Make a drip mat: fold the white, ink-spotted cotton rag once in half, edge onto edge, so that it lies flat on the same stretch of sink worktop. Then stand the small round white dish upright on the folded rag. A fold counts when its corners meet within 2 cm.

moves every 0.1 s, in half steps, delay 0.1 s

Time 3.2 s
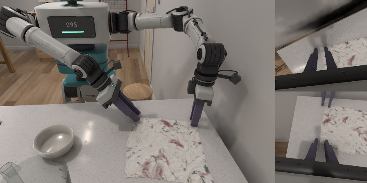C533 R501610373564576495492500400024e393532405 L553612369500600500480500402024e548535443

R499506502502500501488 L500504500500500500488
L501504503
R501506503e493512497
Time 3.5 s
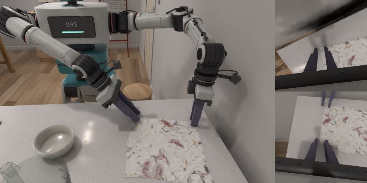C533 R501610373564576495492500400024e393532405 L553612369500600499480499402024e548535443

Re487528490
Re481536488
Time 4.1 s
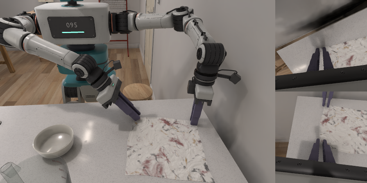C533 R501610373564576495492500400012e389541402 L553612369500600499480499402012e548536444

Re490550494
Re493550497 Le498496495
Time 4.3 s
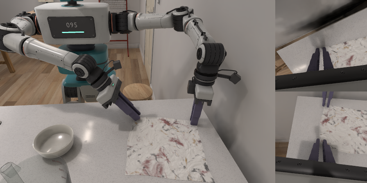C533 R501610373565576495492500400012e388545401 L553612369500600499480499402012e548536444

R499504502499498502494e498540499 L501504503502500501494
R500504504499500502494 L501504503502500501494
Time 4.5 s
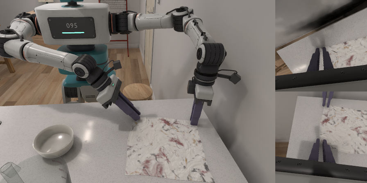C533 R501610374564576495492500400012e387551401 L553612369500600499480499402012e548535444

R500504504502500501494 L500504504500500500494
R500504504 L500504504
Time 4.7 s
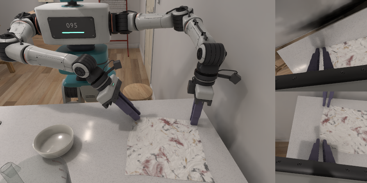C533 R501610374564576495492499400011e386553401 L553612369500600500480500402011e548535444

R500504504500500500495 L502504505
R500504504
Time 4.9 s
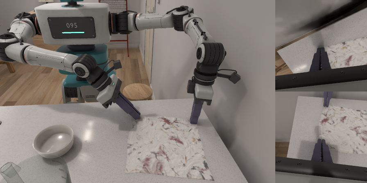C533 R501610374564576495492500400003e386553401 L553612370500600499480499402003e548535445

R500498511499502502500 L501498509502502501500
R499488523501504503500 L499486517500504500500
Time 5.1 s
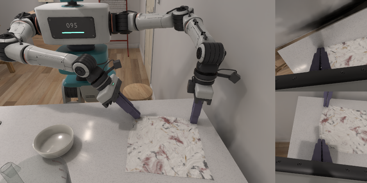C533 R501610375565576494492500400002e386553400 L553612370500600499480499402003e549535445

R498472540498508504500 L498472525496508498500
R496458555498514506500 L495458533494512500500
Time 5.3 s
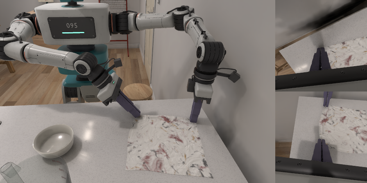C533 R501609377564577494491500400002e385551400 L553611372500600499478499402003e550535447

R494450560498518506500 L492450536494514500500
R492446560498520506500 L489444532492516499500e518488549
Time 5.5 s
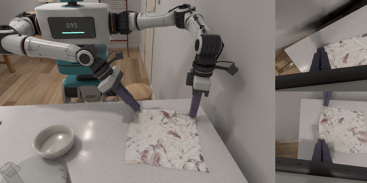C533 R500604383562578489485498401002e385544400 L552607375500600497474497404003e552534453

R489442541498518506500 L485440515492514499500
R487440510497514507500 L482438490491510501500
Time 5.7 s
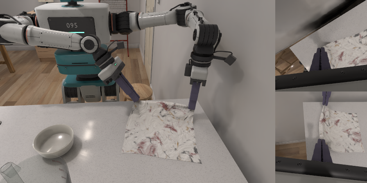C533 R500598389560579484478496403002e385535401 L551600379501600493468494405003e555533458

R485446474499510508500 L481446462491506501500
R483458443499508508500 L480456439491504501500
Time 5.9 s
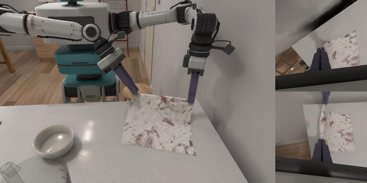C533 R498592391557580479473494404002e386529403 L549593378500599489464490407003e555532460

R483472432498504506500 L480470433492502499500
R486484440496502505500 L484482439494500500500
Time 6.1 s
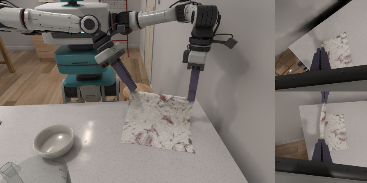C533 R496587385553581477470493405002e385527403 L547588372500599486463487408003e553529456

R490492461497502503500 L491492459
R496496483 L496498483
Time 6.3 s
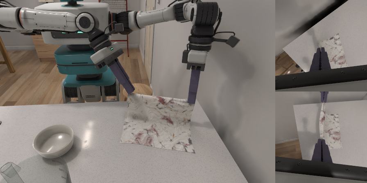C533 R495585378552582476469491405002e385527403 L545586365500599484463485408003e550528451

L500500496498500499500
hold
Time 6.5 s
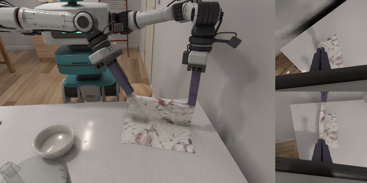C533 R494584376551582475469491405002e385527403 L545586363500599484463485408003e549527449

hold
hold
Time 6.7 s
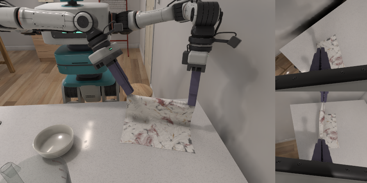C533 R494584376551582475469490405002e385527403 L545586363500599483463484409003e549527449

hold
L501498503
hold
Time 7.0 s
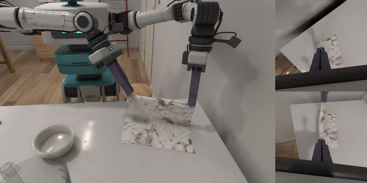C533 R494584376551582475469490405002e385527403 L545586363500599483463484409003e549527449

L502500501
hold
hold
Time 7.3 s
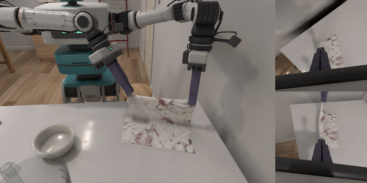C533 R494584376551582475469490405002e385527403 L545586363500599483463484409003e549527449

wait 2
R498512484501500498500 L499512487497500501500e496496498
R496524468500500496500 L498524473494500500500
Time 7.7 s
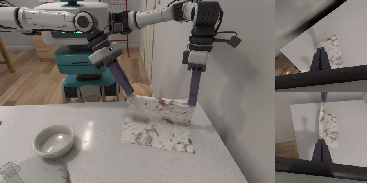C533 R494584376551582475469490405002e385527403 L545586363500599483463484409003e549527449

R494536452499500493500 L497536462492500499500
R494544443497500492500 L495544455492500499500
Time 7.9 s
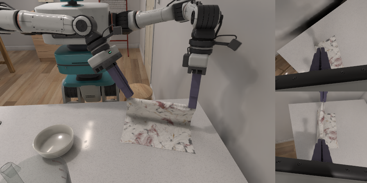C533 R494587373552581475469491405002e384530402 L545588360500598481463482409003e548527448

R493552439497500492500 L495550450490500498500
R492554436497500492500 L496554448489500500500
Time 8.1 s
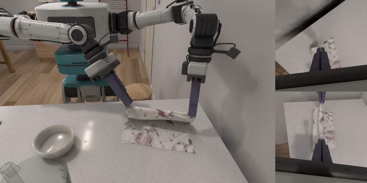C533 R493592367555580474469491405002e383534401 L545593355501598478463480409003e547529445

R491554438496500494500 L496556448492500499500
R494554443497500497500 L496554453
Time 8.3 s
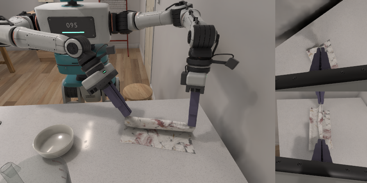C533 R492598360557578474469491405002e382540400 L544599349501597474463476410003e546532442

R495546455 L497544462
R497534466500500500514 L499532471497500501513
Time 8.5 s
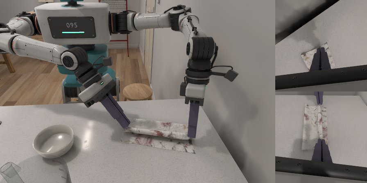C533 R491604353558577473469491405002e383545400 L543605344502596473462476411003e543534437

R499518482 L500516485
hold
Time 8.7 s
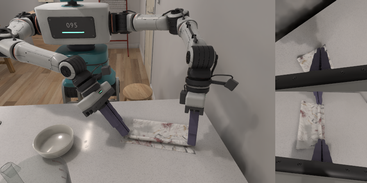C533 R491608349558577474469491405002e384549400 L543609341501596473463475411003e541537434

hold
L500500500
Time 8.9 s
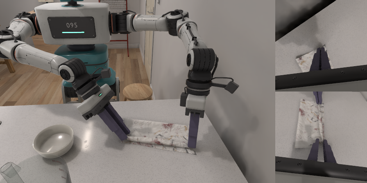C533 R491609348558577474469491405016e385550400 L543610340501596472463475411005e541537434

hold
R499500497 L498500499
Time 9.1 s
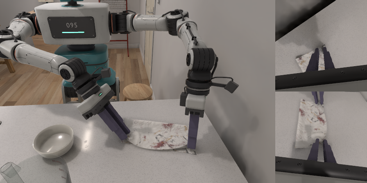C533 R491609348558577473469491405016e385550400 L543610340501596472463474411016e541537434

R498498488 L498498490
R498498480 L498496480
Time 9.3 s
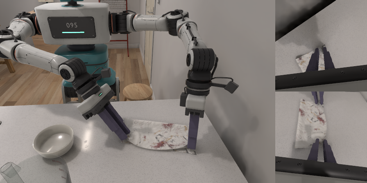C533 R491609348558577473469491405016e385550400 L543610340501596472463474411016e541537434

R497498475 L496498474
R497498477 L496498474
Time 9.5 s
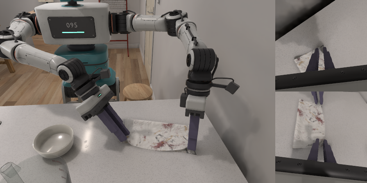C533 R490608346558577473469491405016e386550400 L543609338501596472463474411016e539538431

R496488483 L499486482
R498476490 L499474491e487484490
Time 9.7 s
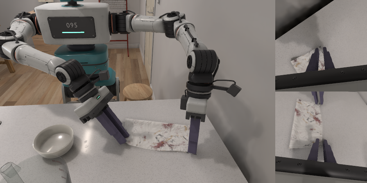C533 R490608343558577473469491405016e387551401 L542609335501596472463474411016e536538428

R500464496 L497464497
R501462498 L500462500
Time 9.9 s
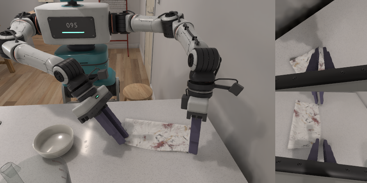C533 R490606342558577474469491405016e388550401 L542607334501596472463475411016e534537427

R500476500 L500476500
R500492500
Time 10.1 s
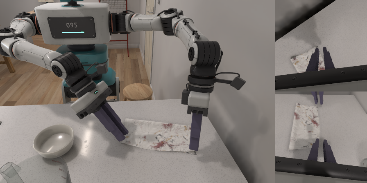C533 R490601342558577473469491405016e388548401 L542602334501596472463474411016e534535427

hold
hold
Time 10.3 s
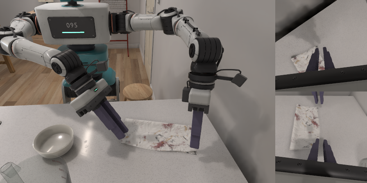C533 R490600342558577473469491405016e388547401 L542601334501596472463474411016e534535427

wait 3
L498502499
hold
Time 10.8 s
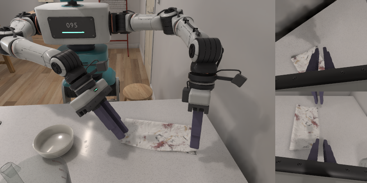C533 R490600342558577473469491405016e388547401 L542601334501596472463474411016e534535427

hold
hold
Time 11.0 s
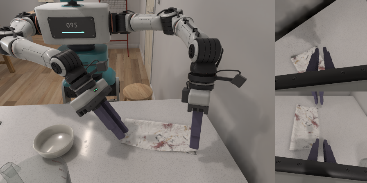C533 R490600342558577473469491405016e388547401 L542601334501596472463474411016e534535427

R489482506500500500526 L479484504502504501526
R474464515 L452468510504508502500
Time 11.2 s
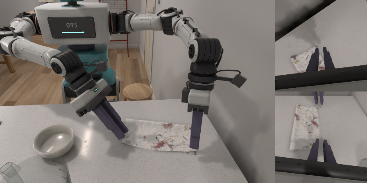C533 R490600342558577473469491405016e388547401 L542601334501596472462475411016e534535427

R451456525 L422460515503512503500
R436456534 L401464519502512505500
